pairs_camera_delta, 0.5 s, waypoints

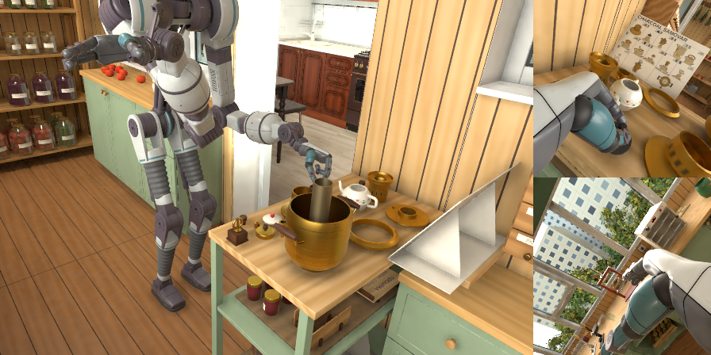R -345 -262 845, 20 46 -87, -98 12 -17, 119, tips 21 -14 152, 30 130 154, 6 130 154. L 198 6 1495, -8 87 -49, -100 -7 3, 0, tips 21 -43 153, 24 -73 155, 9 -54 83. Base. Camera 708, 5 -90 -43

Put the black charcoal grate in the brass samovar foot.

R: position x=+0 y=+0 z=+0 thumb thumb_x=+0 thumb_y=+0 thumb_z=+0 index index_x=+0 index_y=+0 index_z=+0 middle middle_x=+0 middle_y=+0 middle_z=+0 | L: position x=-32 y=-38 z=-100 rotation rx=-0.3 ry=+5.5 rz=+2.5 thumb thumb_x=+2 thumb_y=-14 thumb_z=-4 index index_x=+2 index_y=+13 index_z=-5 middle middle_x=+0 middle_y=-1 middle_z=-5 | base forward=+0 left=+0 turn_left=+0.0
